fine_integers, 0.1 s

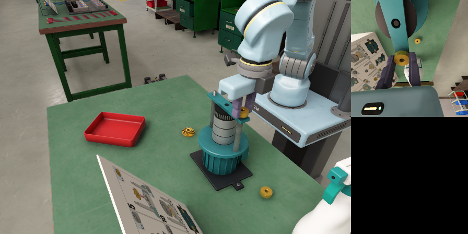R 563 280 1058, 0 0 -100, -99 -13 0, 28. Camera 901 626 1364, -33 -74 -58, -90 43 -2
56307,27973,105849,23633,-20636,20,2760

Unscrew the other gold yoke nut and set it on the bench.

56443,27562,105849,27642,-14809,-116,0
